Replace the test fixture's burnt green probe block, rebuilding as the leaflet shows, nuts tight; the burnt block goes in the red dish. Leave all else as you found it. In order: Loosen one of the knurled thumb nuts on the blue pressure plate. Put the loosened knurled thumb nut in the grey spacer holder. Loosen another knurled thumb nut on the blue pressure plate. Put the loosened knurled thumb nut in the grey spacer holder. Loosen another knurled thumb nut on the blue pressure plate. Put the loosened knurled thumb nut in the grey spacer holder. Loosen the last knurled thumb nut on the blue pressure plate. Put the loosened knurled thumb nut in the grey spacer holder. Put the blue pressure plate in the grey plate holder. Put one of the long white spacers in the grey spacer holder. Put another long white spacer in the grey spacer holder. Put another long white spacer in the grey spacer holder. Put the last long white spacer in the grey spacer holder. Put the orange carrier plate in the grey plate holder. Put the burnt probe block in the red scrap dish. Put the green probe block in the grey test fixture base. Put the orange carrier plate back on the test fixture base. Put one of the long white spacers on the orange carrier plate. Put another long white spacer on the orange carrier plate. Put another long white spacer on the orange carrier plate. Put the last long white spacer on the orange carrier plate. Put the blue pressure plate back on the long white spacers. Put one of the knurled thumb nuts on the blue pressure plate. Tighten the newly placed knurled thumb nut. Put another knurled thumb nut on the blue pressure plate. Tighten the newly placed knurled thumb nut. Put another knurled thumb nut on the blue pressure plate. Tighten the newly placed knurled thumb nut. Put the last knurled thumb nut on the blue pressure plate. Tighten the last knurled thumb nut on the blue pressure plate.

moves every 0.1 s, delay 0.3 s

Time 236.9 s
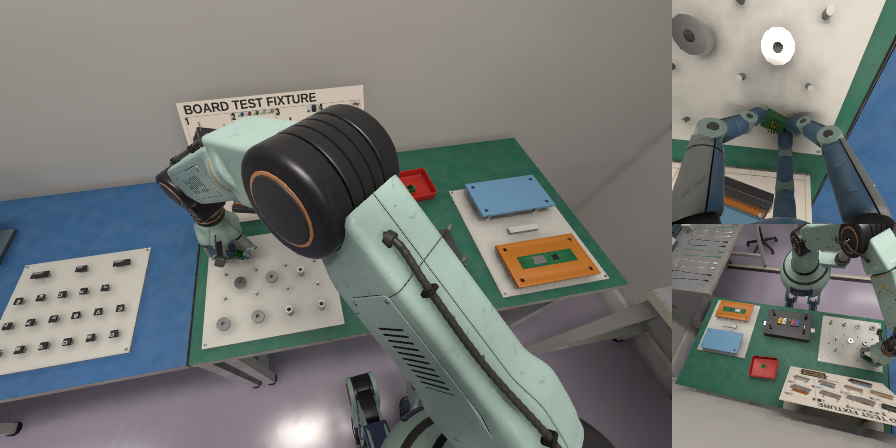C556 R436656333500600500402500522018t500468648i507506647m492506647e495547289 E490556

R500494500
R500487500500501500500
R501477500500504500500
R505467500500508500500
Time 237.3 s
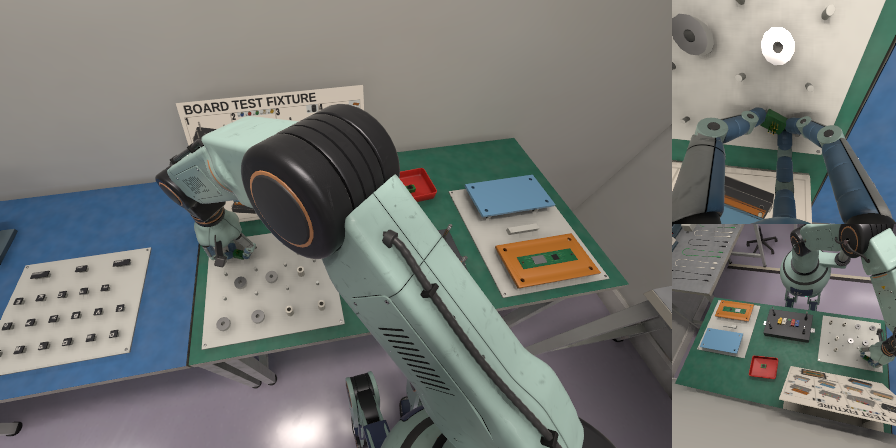C556 R436655333500600500402500522017t500468648i507506646m492506646e495547289 E490556

R515457499500513500500
R527453499500516500500
R540458498499516500500
R549468497499516499500
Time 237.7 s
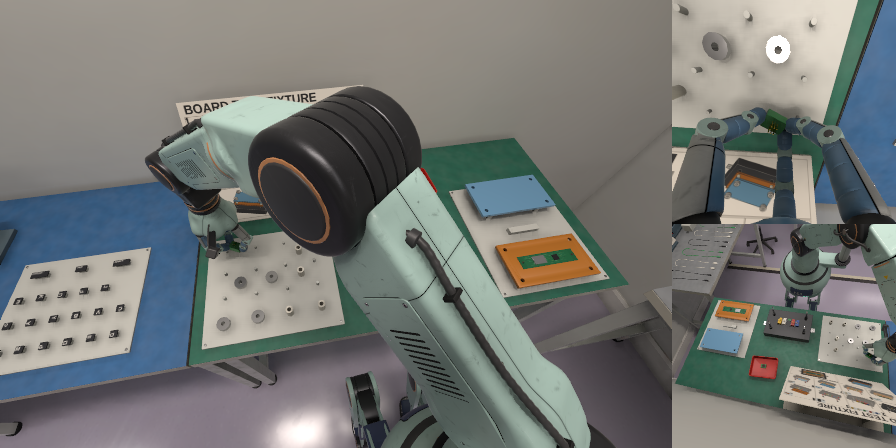C556 R439642332500600500406500533017t500468648i507506646m492506646e500539286 E490556

R555478497500517499500
R559486497500517499500
R561492496499517499500
R561497496499517499500
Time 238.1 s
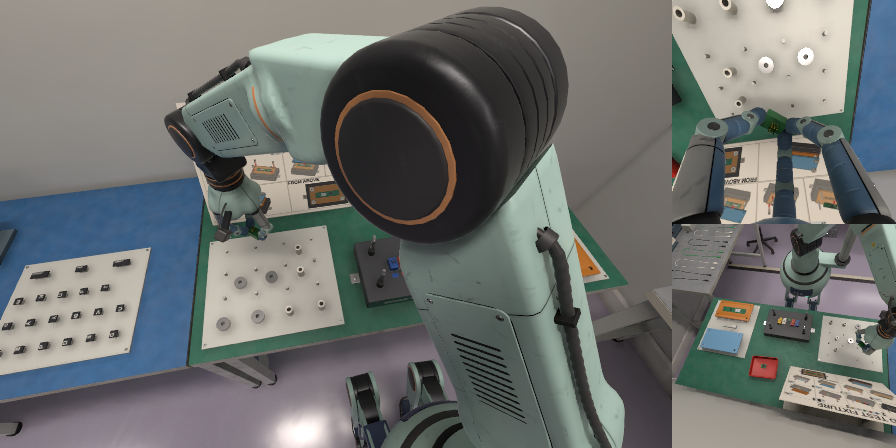C556 R458627331500600500417499555017t500468648i507506646m492506646e516525279 E490556

R561500497500517499500
R561500497500516499500
R561500496499516499500
R560500496499517499500
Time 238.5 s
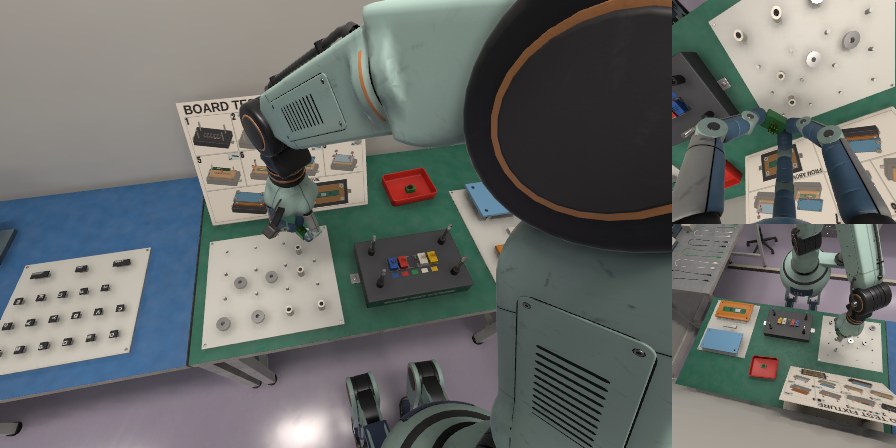C556 R485625329499600500434499575017t500468648i507506646m492506646e531516272 E490556

R560500497500517499500
R561500497500517499500
R562500496500517499500
R559502497500516499500
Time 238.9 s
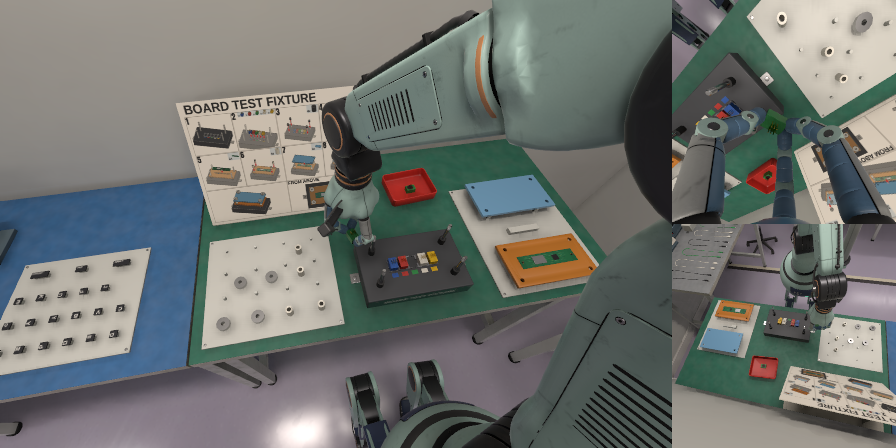C556 R508625328499600500452500588017t500468648i507506646m492506646e539512266 E490556

R549510497500514499500
R535519498500510498500
R519524500500505498500
R507526500500502499500
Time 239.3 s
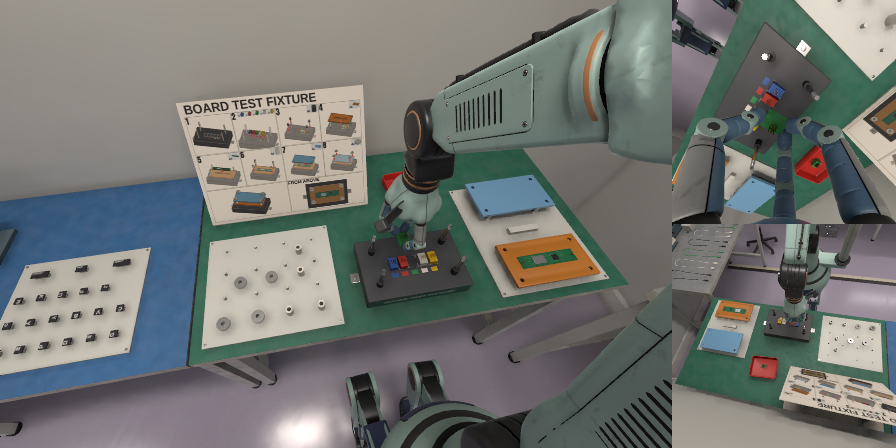C556 R536627326499600500477500597017t500468648i507506646m492506646e546509259 E490556

R501524500
R500522500
R499519500
R500515500
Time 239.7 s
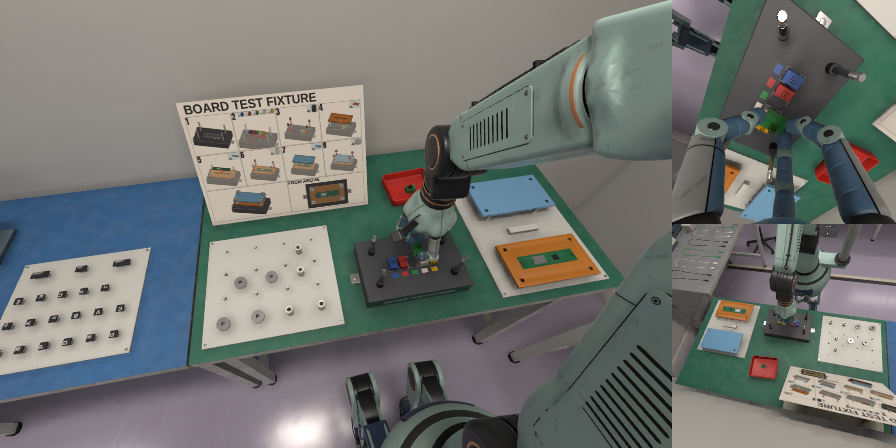C556 R541636325500600500482500598017t500468648i507506646m492506646e546511264 E490556

R500511500
R500508500
R500505500
hold
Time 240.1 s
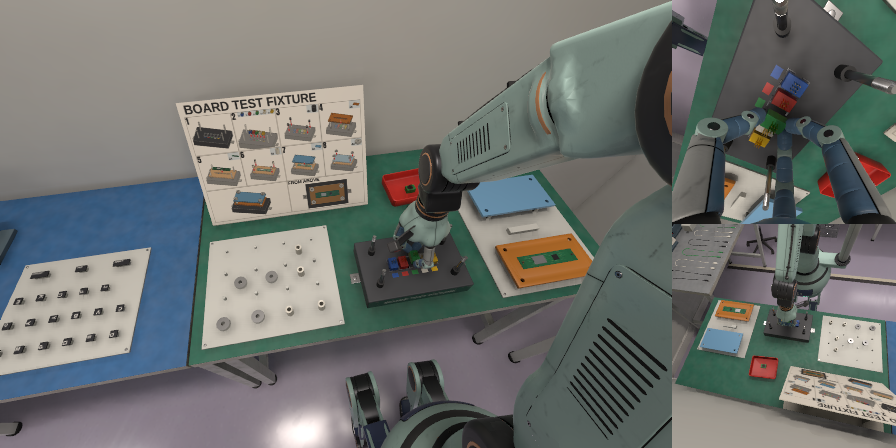C556 R541644326500600500482500598017t500468648i507506646m492506646e545514271 E490556

hold
hold
R500500500500499500500
R499501500500498500500
R499503500500498500500
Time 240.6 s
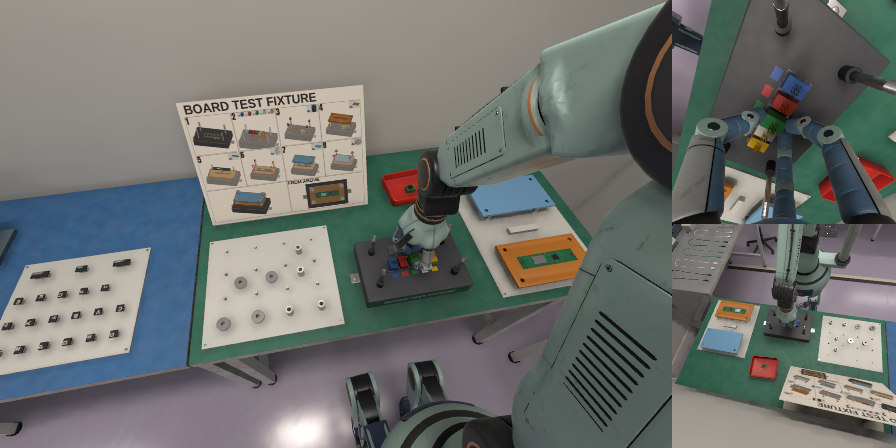C556 R541645326500600500482500598017t500468648i507506646m492506646e545514272 E490556

R500504500
R500504500
R500504500
hold
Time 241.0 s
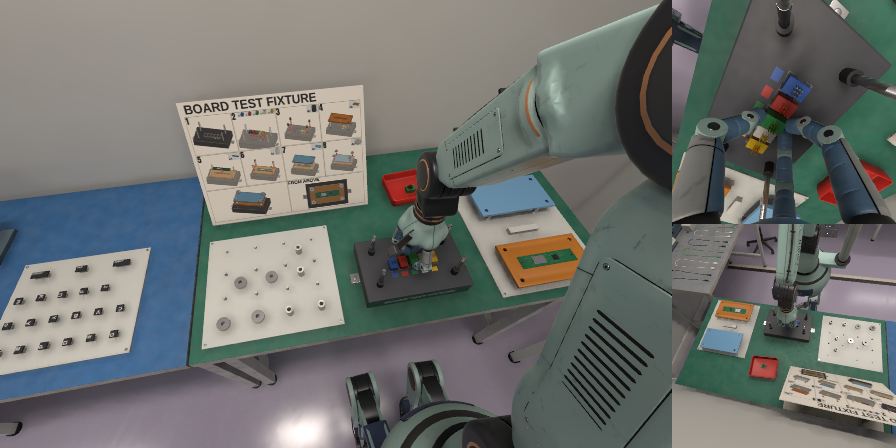C556 R541646326500600500479500598017t500468648i507506646m492506646e545515273 E490556

Rt500506499
Ri499496499m501496499
hold
Rt500495500i503502500m497502500
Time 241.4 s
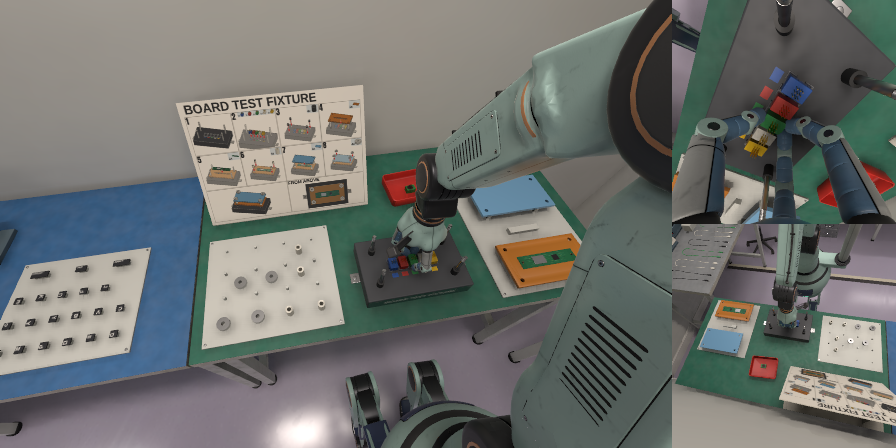C556 R541647326500600500479500598017t500468648i507506646m492505646e545515274 E490556

Rt500496499
hold
Rt500496499i503501500m497501500
Rt500493500i503501500m497502500
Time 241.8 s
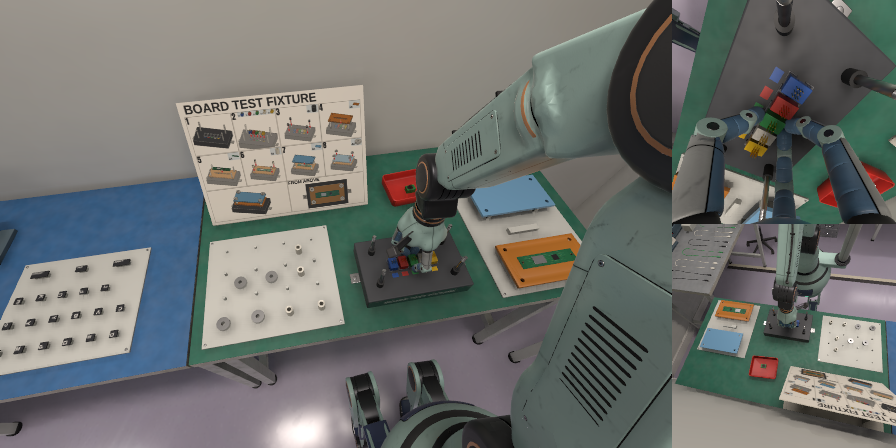C556 R541647326500600500479500598021t500464648i507506646m491506646e545515274 E490556

Rt500492500i503501500m496502501
Rt500494500i503501500m499501501
Ri504502501
Rm502499500
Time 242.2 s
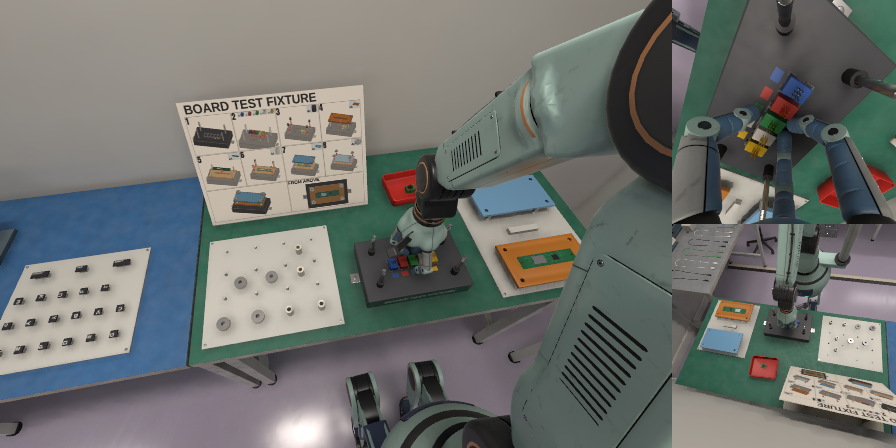C556 R541647326500600500480500598030t500458647i510507645m488507646e545515274 E490556

Rt500501500i501500501m501499500
Rt500502500i499499501
Rt500503499i498498500
hold
Rt500502499
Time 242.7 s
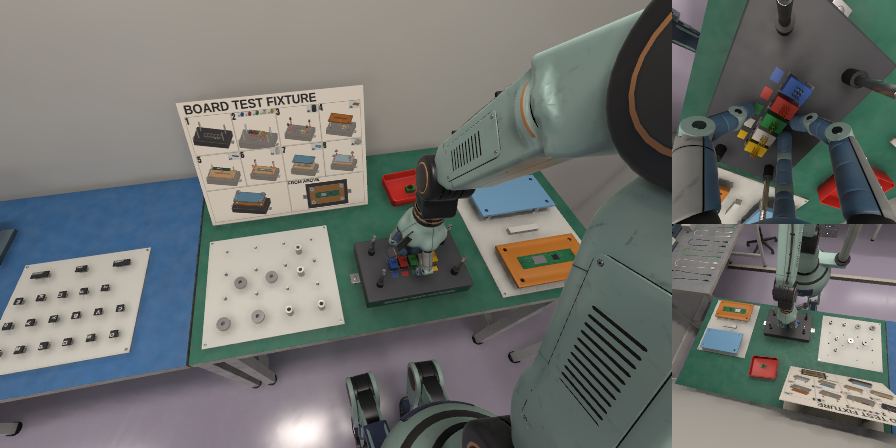C556 R541647326500600500480500598032t500456647i513508647m488507646e545515274 E490556

Rt500501500
R500498501i500499500
R500494501
R500490501
R500485501
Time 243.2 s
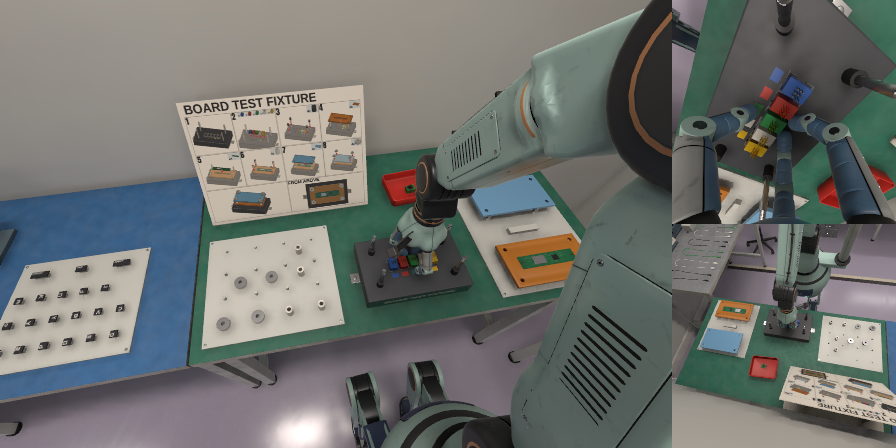C556 R541647326500600500480500598030t500458646i512508646m488507646e545515274 E490556

R500482500
R500488500
R500496500
hold
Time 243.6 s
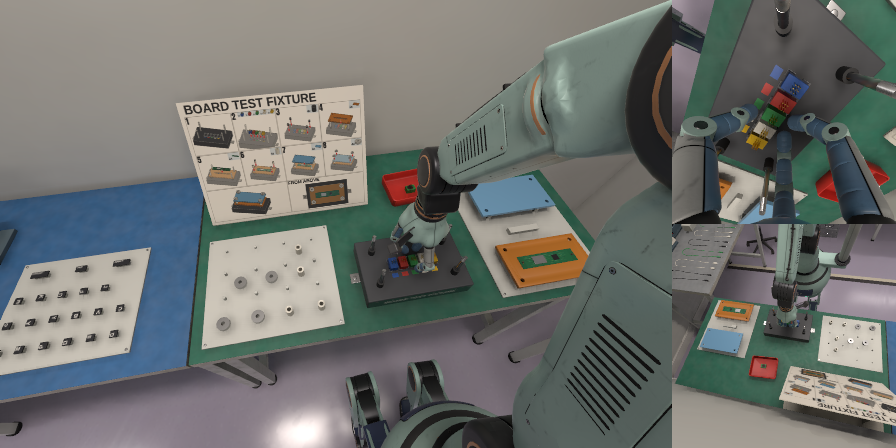C556 R541642326500600500480500598030t500458647i512507646m488507646e545513269 E490556

hold
R500493500t500508500i513508501m486508501
R500486500t500496500i528516500m472516500
R500479500t500482500i536521500m464521500
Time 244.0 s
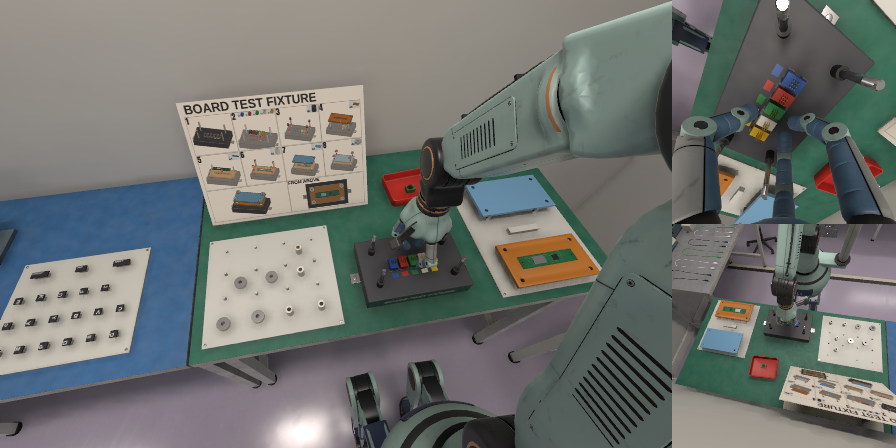C556 R541640326500600500480500598030t500458647i512507646m488507646e545512268 E490556

R502475500500499500500t500469500i538522499m462522499
R514475500499494500500t500469500i533519499m467519499
R529478501499488500500
R544487502500482500500t500488499m489506499
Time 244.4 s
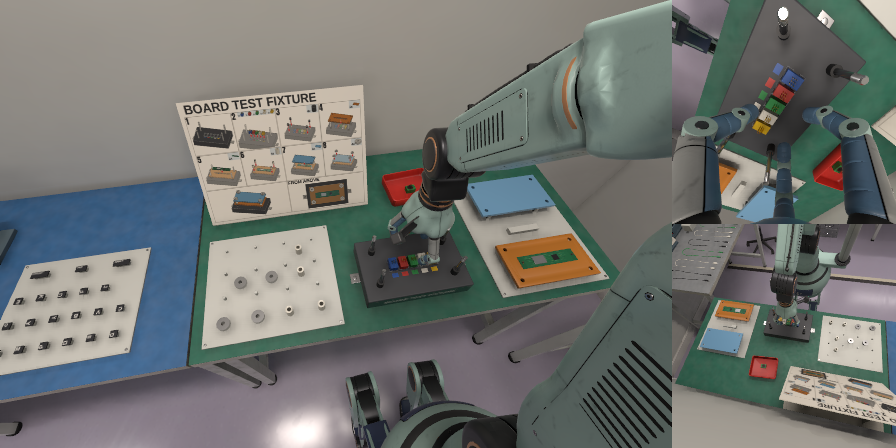C556 R541634326500600500480500598067t500455647i534520648m466520648e546511264 E490556

R553496501500478500500
R557500501500476500500t500498500
R559501502500475499500
R559501501500475499500t500501500
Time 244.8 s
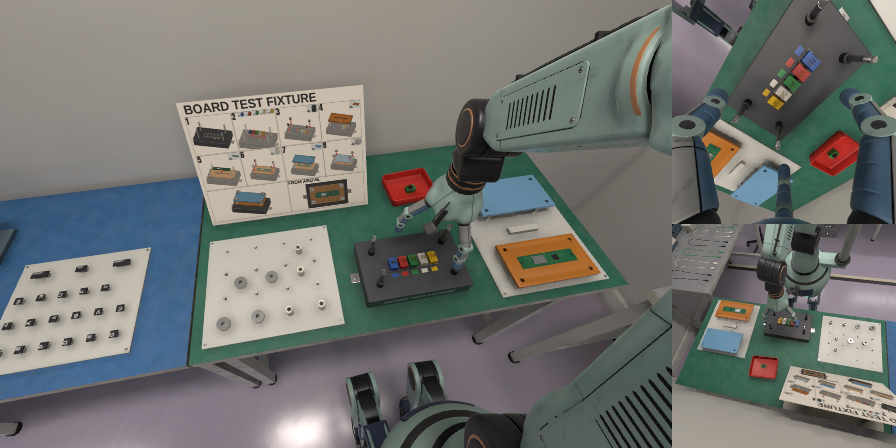C556 R555625326500600500459500591138t500423647i567538647m433539647e548509259 E490556

R559501501500476499500
R559501501500476499500
R559502502500475499500
R558505502500475499500
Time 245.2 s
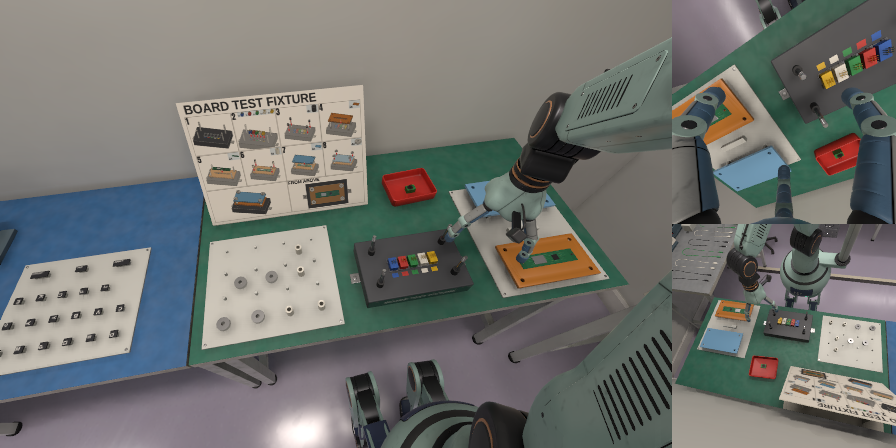C556 R578625326499600500432499573140t500422647i567539647m433539647e551510263 E490556

R558508501500476499500
R558514501500476499500
R555521501500475499500
R547532501500475499500
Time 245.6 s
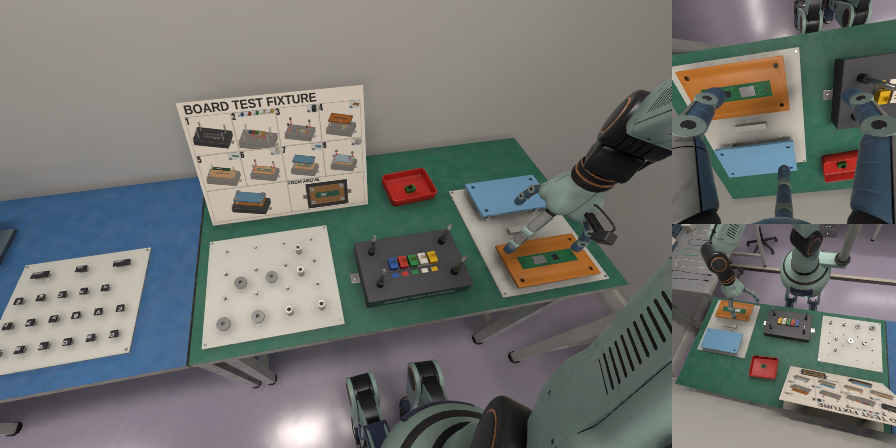C556 R606626327499600500408499539139t500422647i567539647m433539647e563515273 E490556

R537539501501476499500
R522538501501480499500
R510533500500484499500
R503519500500491499500
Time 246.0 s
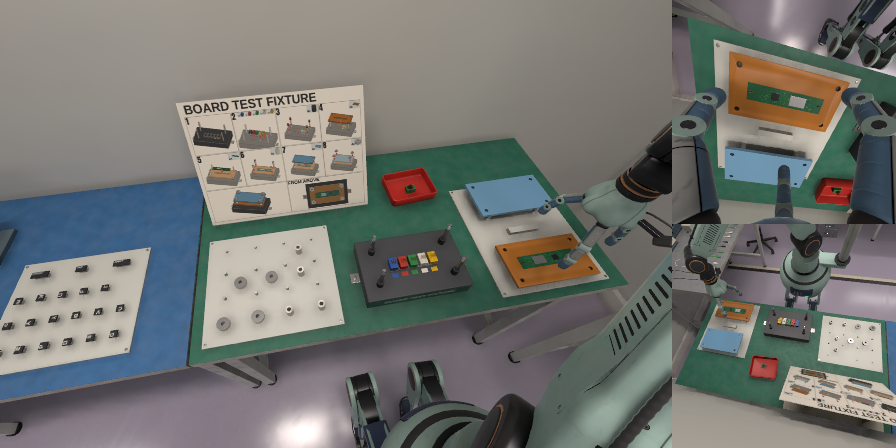C556 R628637327499600499400499503139t500422647i567539647m433539647e578524282 E490556

hold
hold
hold
R500509501
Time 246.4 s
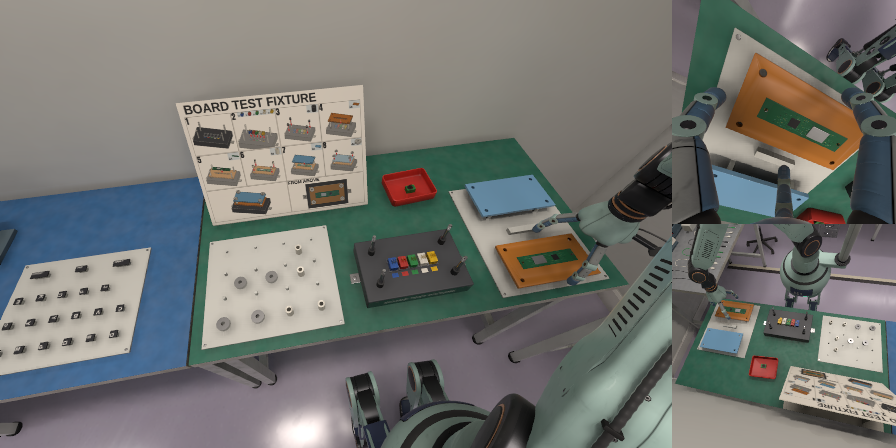C556 R633648327499600499401499483139t500422647i567539647m433539647e582528285 E490556

R500517501
R499518500
R500513500
R500507499
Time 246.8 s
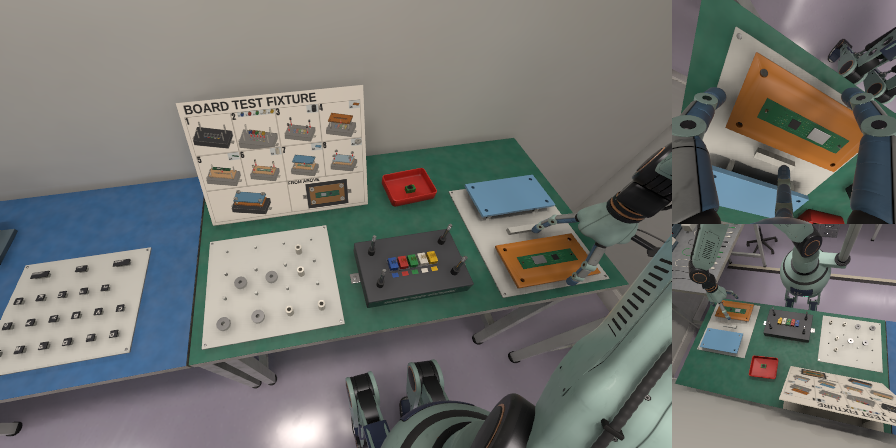C556 R633649327500600500401500484139t500422647i567539647m433539647e583529286 E490556

hold
hold
hold
Rt500504500i493496502m507496502
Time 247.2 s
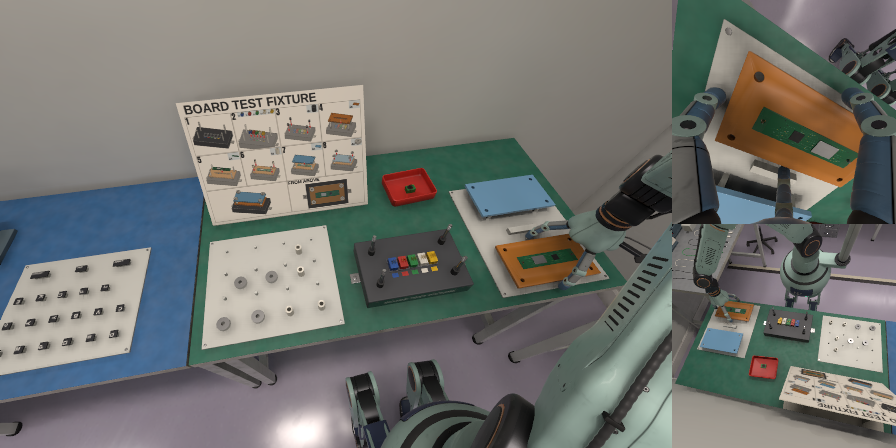C556 R633655327500600499401500484139t500422647i567539647m433539647e585532288 E490556

Ri486492504m514492504
Ri486492504m514492504
Rt500504500i488493502m513492502
Ri485493502m515493502
Ri485494502m515495502
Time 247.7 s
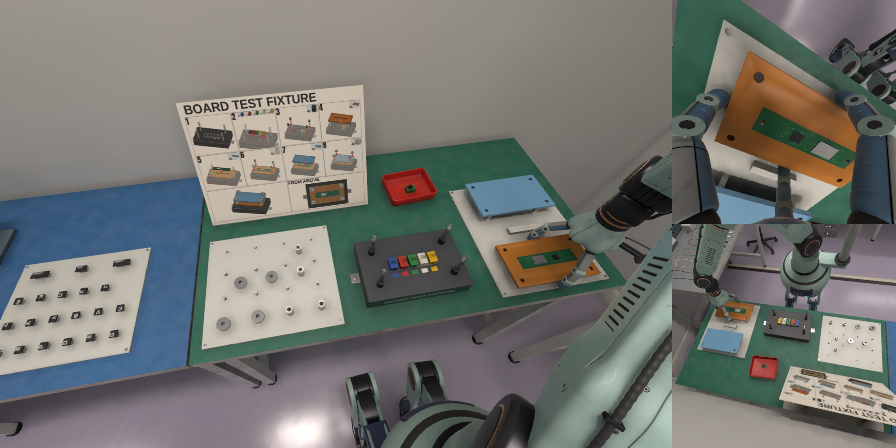C556 R633655327500600500401500484127t500426647i561535649m438535649e585531288 E490556

Rt500505500i486496502m514496502
Rt500507500
Rt500509501
Rt500511502i486495502
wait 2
R500495500
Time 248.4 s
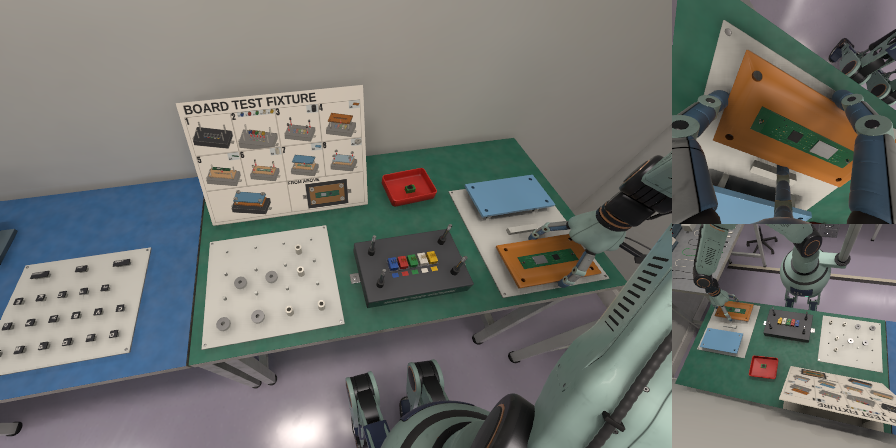C556 R633655327499600499401499484124t500428646i560533649m439534649e585532288 E490556

R499488500
R498475500
R496462500
R489450500
R478446499500500500500
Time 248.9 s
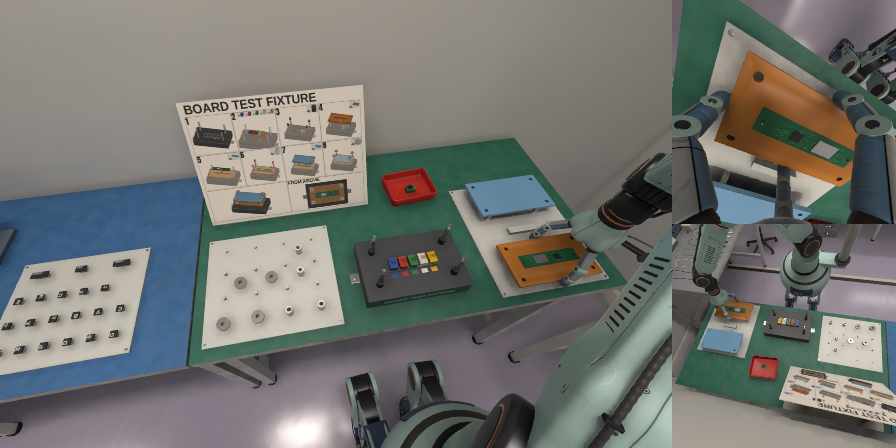C556 R632651327500600500401500484124t500429646i560534649m439534649e583529286 E490556

R461457498
R447473498
R438487497
R435496497
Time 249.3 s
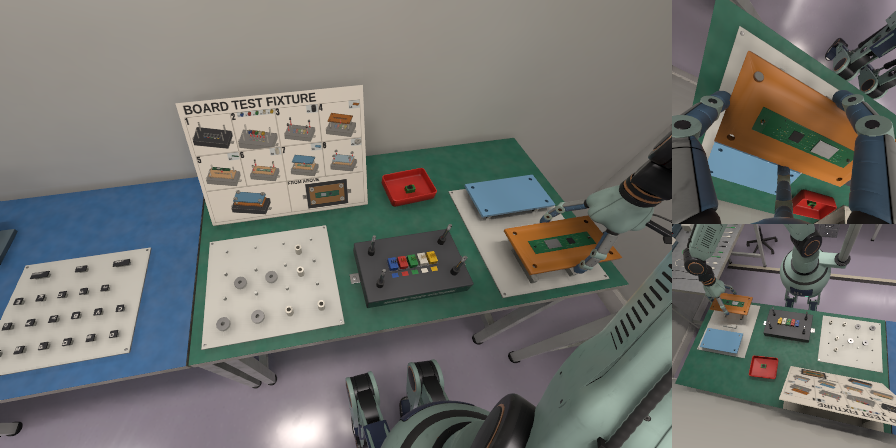C556 R625631327501600500401501484124t500429646i560534649m439535649e570518276 E490556

R435499497
R434500497
R433500496
R434500496
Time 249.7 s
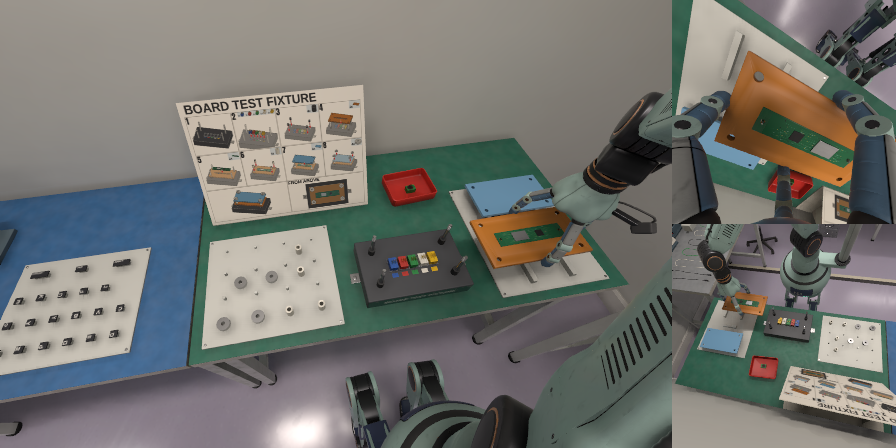C556 R599626326501600500401501484124t500429646i560534649m439535649e556512267 E490556

R436500497
R437502498
R451508498
R466513498
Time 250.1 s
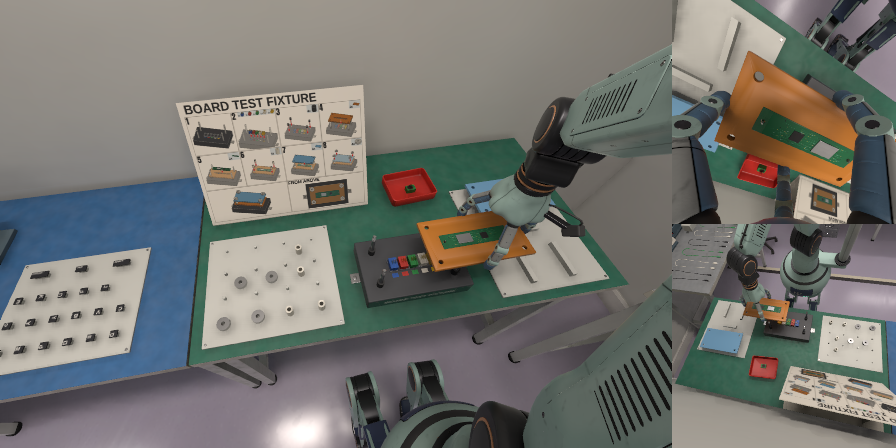C556 R570626325501600500401501484124t500429646i560534649m439535649e548509259 E490556

R483510499
hold
R499500500500500501500
hold
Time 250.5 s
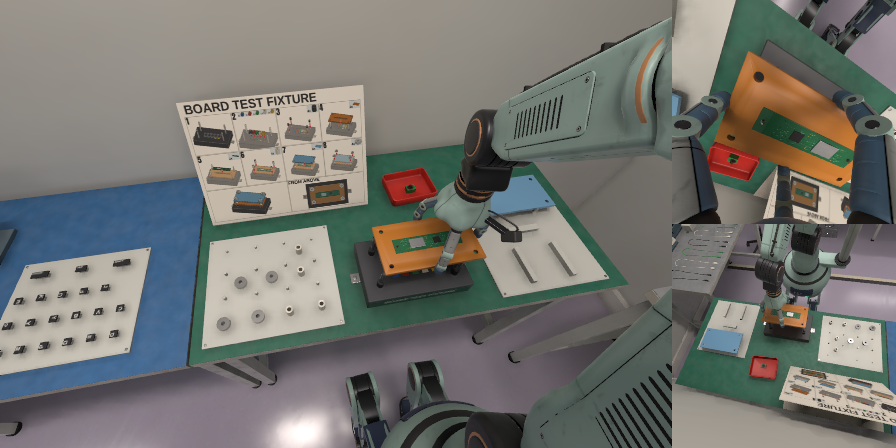C556 R551629324501600500401501484124t500429646i560534649m439535649e547509259 E490556

hold
R500500500
R500501500
R500503500
R500504500
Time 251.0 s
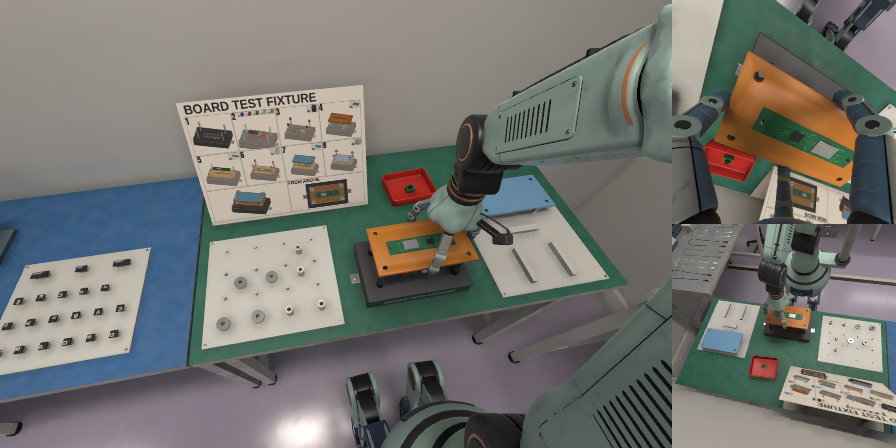C556 R551630324500600500401500484124t500429646i560534649m439535649e547509259 E490556

R500504500
R500505500
R500505500
R500505500
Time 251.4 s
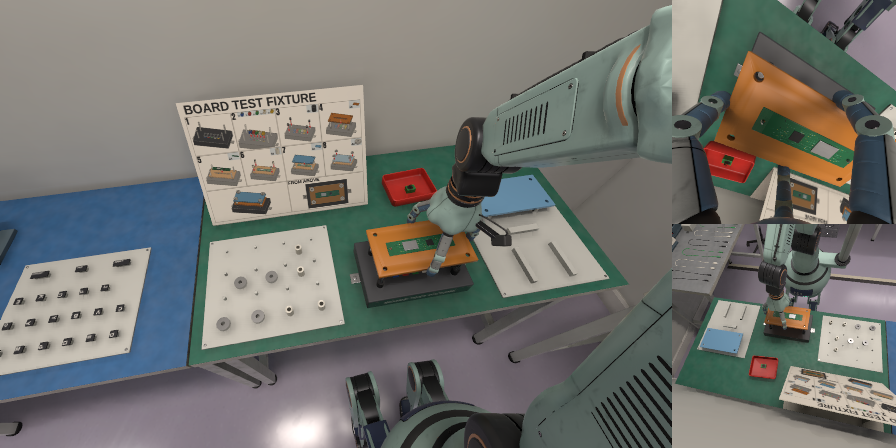C556 R551631324500600500401500484124t500429646i560534649m439535649e547510260 E490556

R500503500
hold
hold
R499502499
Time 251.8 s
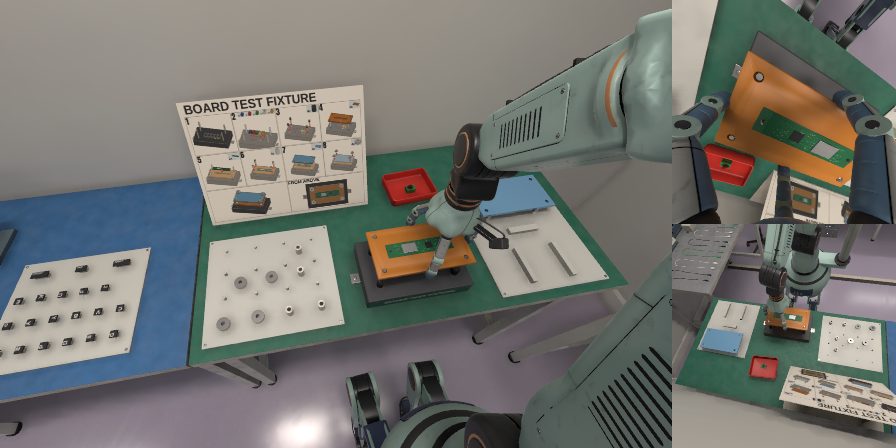C556 R551634324500600500401500484124t500429646i560534649m439535649e547510262 E490556

R499504500
hold
R500500501
R500500500
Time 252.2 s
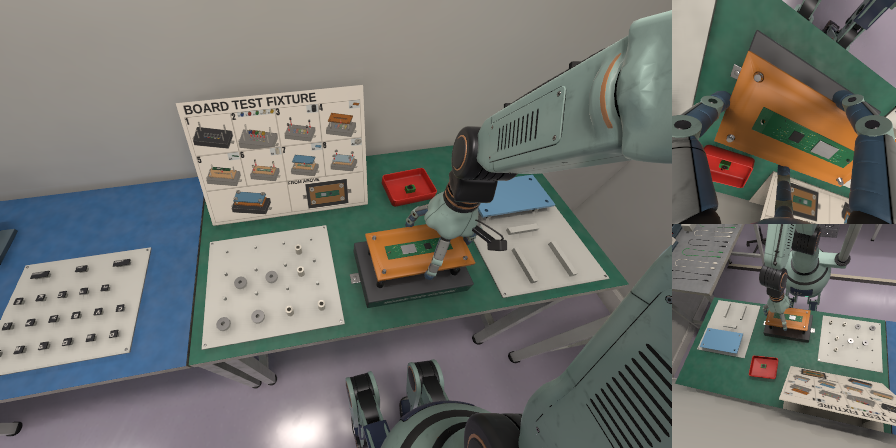C556 R551635324500600500401500484124t500429646i560534649m439535649e547510263 E490556

R500500499
hold
R501499499
R501499500
hold
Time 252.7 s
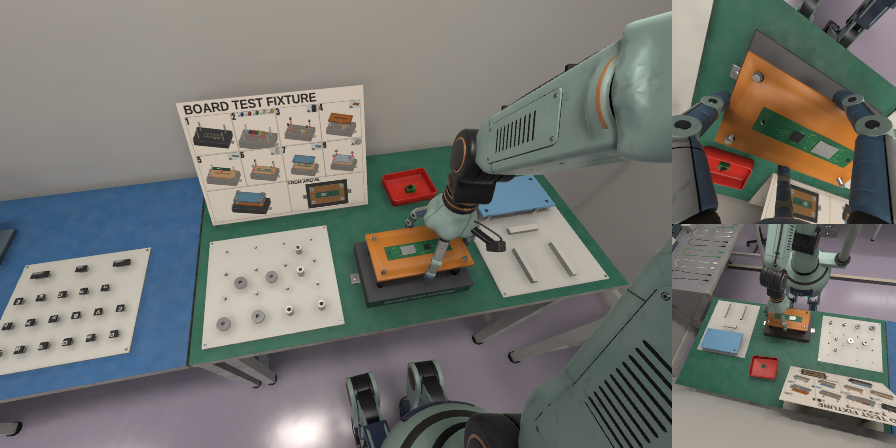C556 R551635324500600500401500484124t500429646i560534649m439535649e547510263 E490556

R500502501
R500504500
R499503500
hold
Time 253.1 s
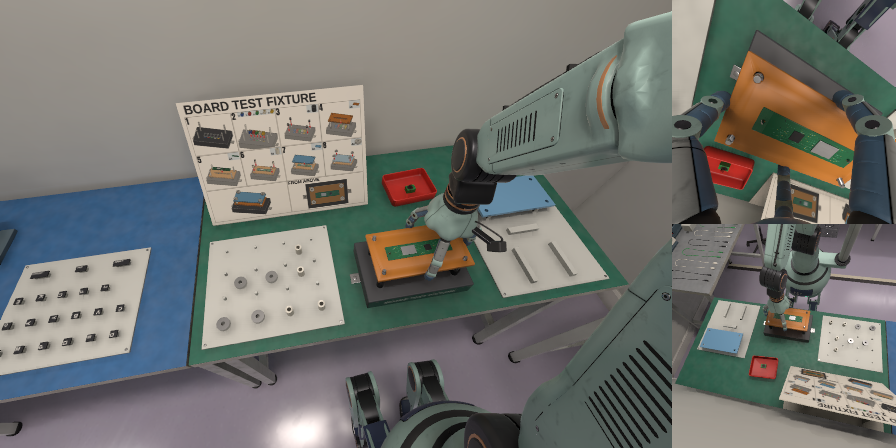C556 R551636324500600500401500484124t500429646i560534649m439535649e547511264 E490556

hold
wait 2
R500501500
R500505500
R500509499
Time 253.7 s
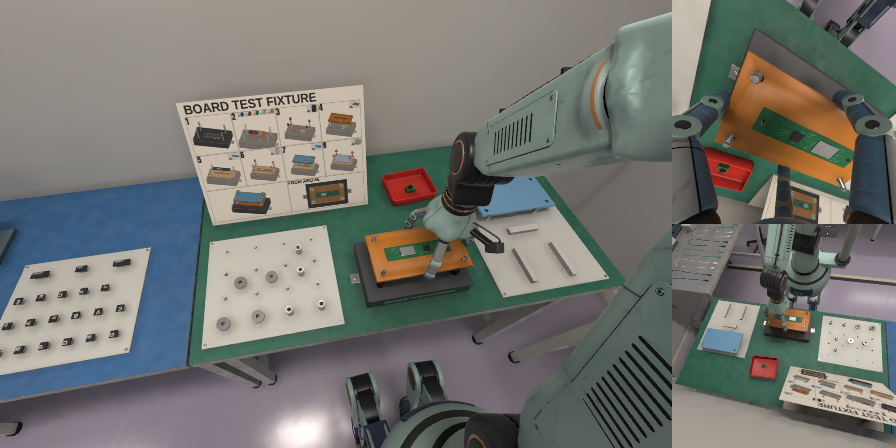C556 R551637324500600500401500484124t500429646i560534649m439535649e547511264 E490556

R500510500
R500510500
R500509500
R500508500
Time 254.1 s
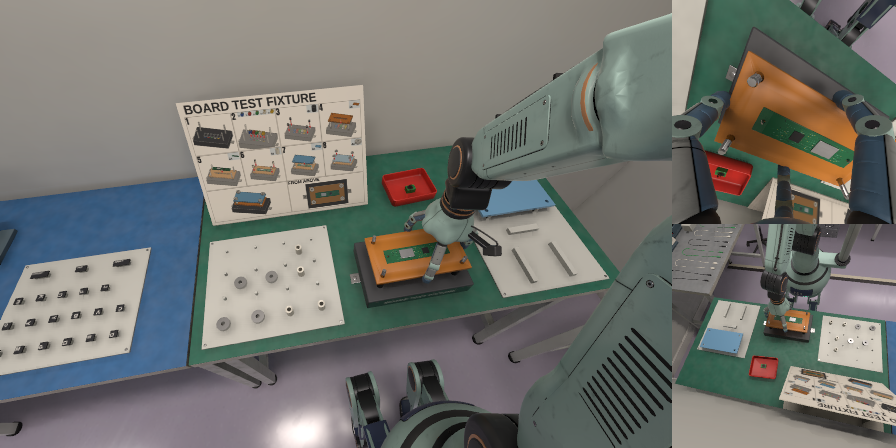C556 R551640324500600500401500484124t500429646i560534649m439535649e547512267 E490556

R500507500
R500506500
R500503500
hold
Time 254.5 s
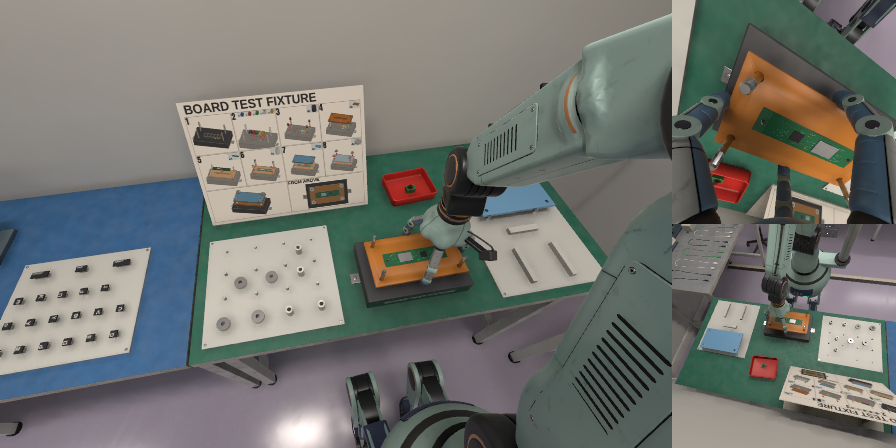C556 R551644324500600500401500484124t500429646i560534649m439535649e547513270 E490556

hold
hold
R500500500t500500501i493497501m507497501
Rt500499500i500500501m500500501
Rt500498500i502501500m498501500
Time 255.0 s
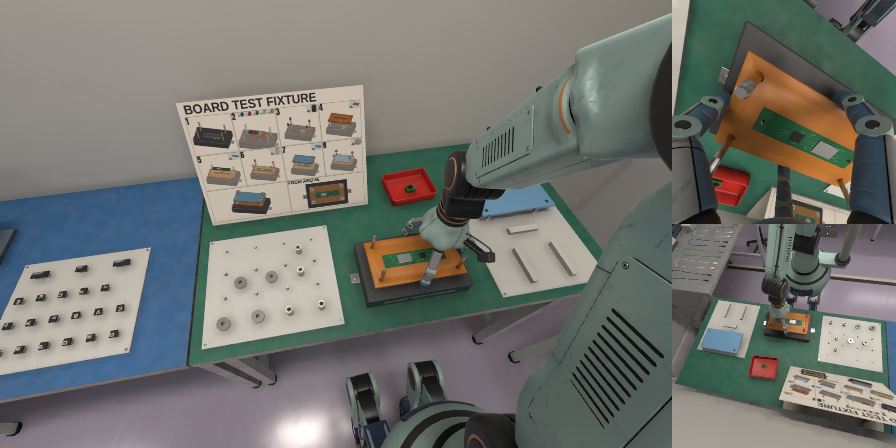C556 R551645324500600500401500484125t500428647i561534649m439535649e547514271 E490556

hold
Rt500499500m499501500
hold
R500498500
R500493500m503498500
R500488500
R500486500
R500483500t500499500i499500500m501500500
R500481500t500497500i500501499m498502499
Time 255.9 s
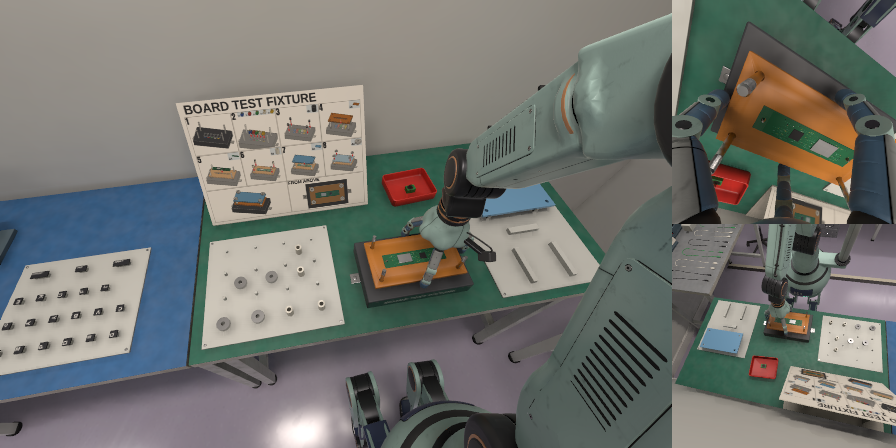C556 R551644324500600500401500484129t500426646i563535649m437536649e547513270 E490556

R500478500t500498500i502502498m496503498
R500476500i503502498m496503498
R500480500i503502499m497502499
Rm498501499
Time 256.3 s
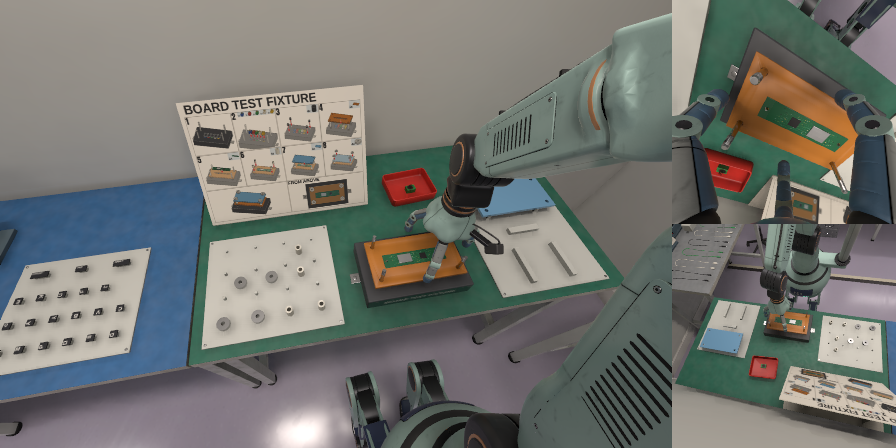C556 R551635324500600500401500484129t500424646i562535649m439535648e547510262 E490556

R500499500i501501499
hold
hold
R488494502500507500500t500513500i491495500m510494500
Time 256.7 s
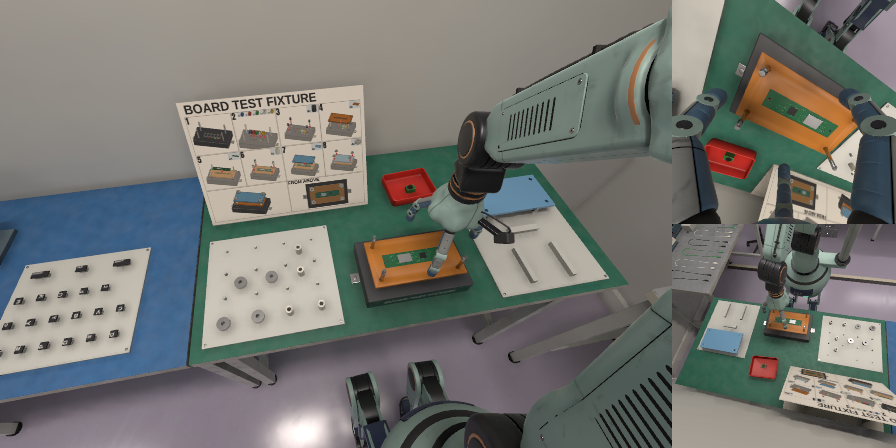C556 R551629324500600500401500484135t500424646i565537647m435538647e547509258 E490556

R473488504500516500500i489494500m511494500
R458491506500522499500t500511500i489494500m510494500
R447497507500526500500t500506500i490494500m510494500
R442500508500528500500i489494500m511494500
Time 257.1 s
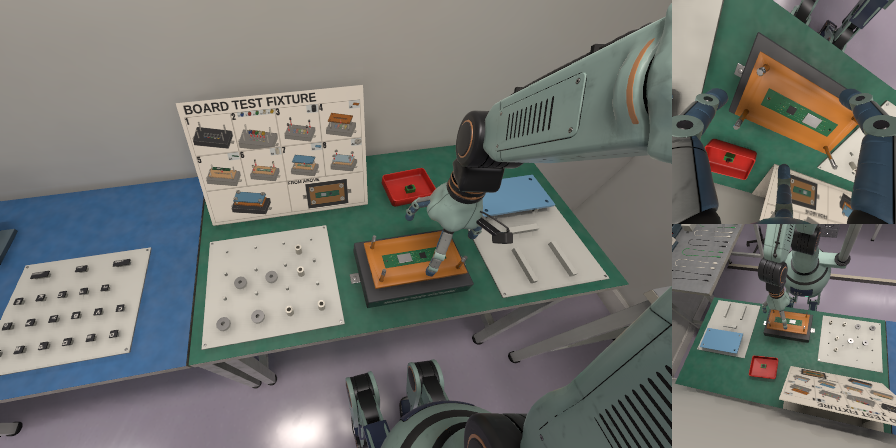C556 R549628324500600500401500488130t500427646i563536647m437537647e547509258 E490556

R441500508500529501500t500504500i489494500m511494500
R440500508500529501500t500506500i490494500m510494500
R441501508500529501500t500508500i490494500m510494500
R439502508500529501500t500509500i490494500m510494500
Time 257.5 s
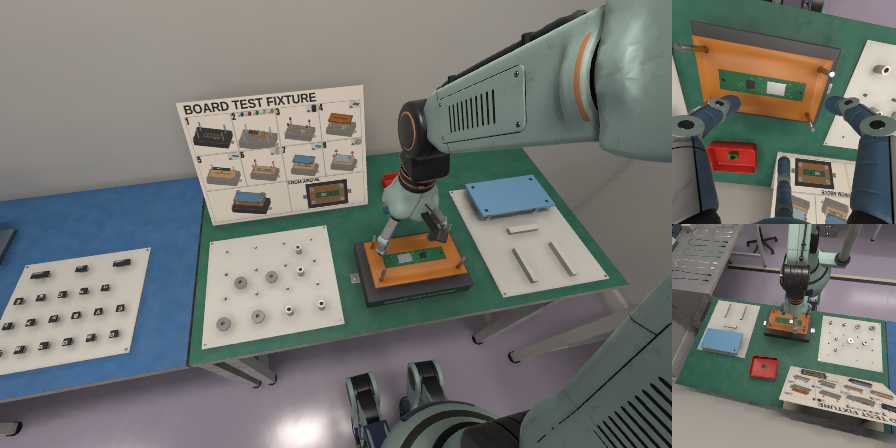C556 R524625328501600500405501531098t500439647i548528647m453528647e543510262 E490556

R440505509501529501500t500509500i490494500m510494500
R443513508500529501500t500510500i490494500m510494500
R448523507500528501500t500512500i490494500m510494500
R459537506501528501500t500512500i490494500m510494500
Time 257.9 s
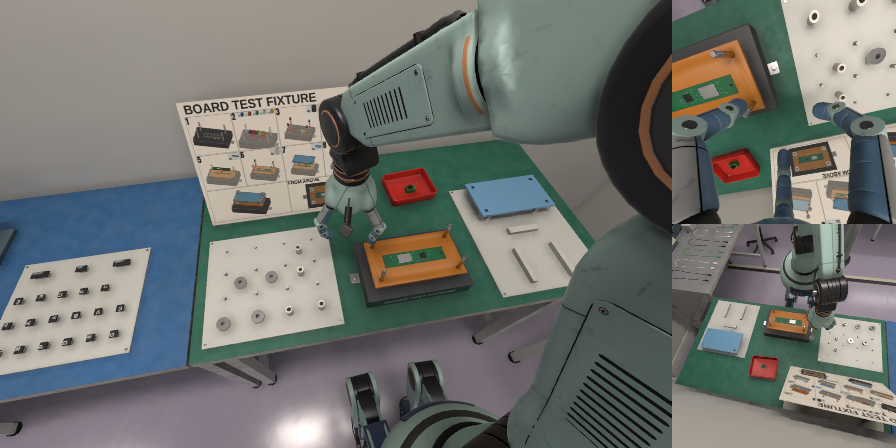C556 R498626331501600500427501568073t500449646i536521647m464521647e534515272 E490556

R471546504501528501500t500512500i496498500m504498500
R484544502500524501500t500512500i496498500m504498500
R493535501500519501500t500503500
R499519501501511501500t500504499i490494497m510494497
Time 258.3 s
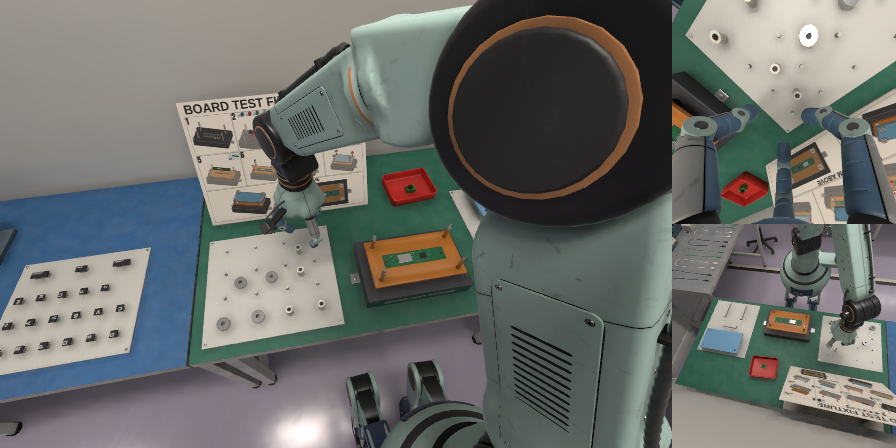C556 R478638334501600500462501592046t500463647i524514647m476514647e521525282 E490556

R501507500t500505500i499499500m501499500
Rt500508498i492495497m508495497
Rt500503500i504502501m496502501
hold
